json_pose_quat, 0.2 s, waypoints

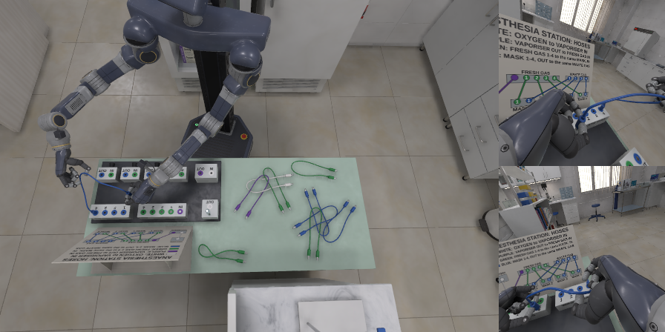R 641 -281 973, 18 69 -70, 97 -25 0, 14, tips 17 27 107, 18 67 108, 6 44 74, -10 40 66, -22 39 60. L 638 -142 891, 8 -83 -56, -100 -10 0, 3, tips 16 -34 106, 18 -58 109, 6 -45 62, -11 -43 56, -22 -42 51. Base. Camera 790 376 1963, -36 -5 -93, -25 97 4
{"right": {"position": [0.641, -0.281, 0.973], "rotation": [0.236, -0.729, -0.564, -0.307], "gripper": 0.014, "thumb": [0.017, 0.027, 0.107], "index": [0.018, 0.067, 0.108], "middle": [0.006, 0.044, 0.074], "ring": [-0.010, 0.040, 0.066], "little": [-0.022, 0.039, 0.060]}, "left": {"position": [0.638, -0.142, 0.891], "rotation": [0.317, 0.654, -0.591, 0.349], "gripper": 0.003, "thumb": [0.016, -0.034, 0.106], "index": [0.018, -0.058, 0.109], "middle": [0.006, -0.045, 0.062], "ring": [-0.011, -0.043, 0.056], "little": [-0.022, -0.042, 0.051]}, "base": [0.000, 0.000, 0.000]}

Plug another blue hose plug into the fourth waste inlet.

{"right": {"position": [0.614, -0.271, 1.011], "rotation": [0.223, -0.732, -0.574, -0.292], "thumb": [0.018, 0.027, 0.106]}, "left": {"position": [0.623, -0.189, 0.891], "rotation": [0.320, 0.648, -0.595, 0.351], "gripper": 0.000, "thumb": [0.019, -0.052, 0.096], "index": [0.023, -0.039, 0.096], "middle": [0.006, -0.045, 0.063], "ring": [-0.010, -0.043, 0.056]}}
